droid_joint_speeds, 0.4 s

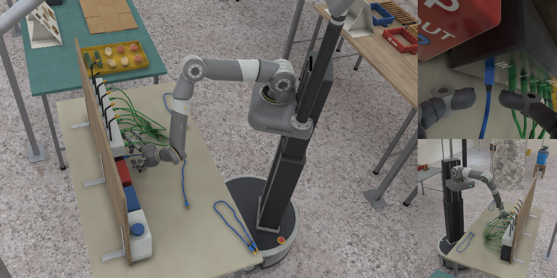R joints -13 79 26 96 66 -81 25, 684 238 872, 83 -19 -53, 35 -58 74, 26, tips 0 -26 158, 30 122 160, 0 24 160, -30 124 157. Torso joints 943. Base. Camera 231 1498 2454, 5 -68 -73, -98 -17 9

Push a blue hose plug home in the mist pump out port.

[0.01, -0.12, 0.29, 0.16, 0.15, 0.22, 0.03, 0.83, 0.000, 0.000, 0.000, 0.000, -0.003, 0.003, 0.000, 0.000, 0.000, 0.000, 0.000, 0.000, 0.000, 0.000, 0.000, 0.000]
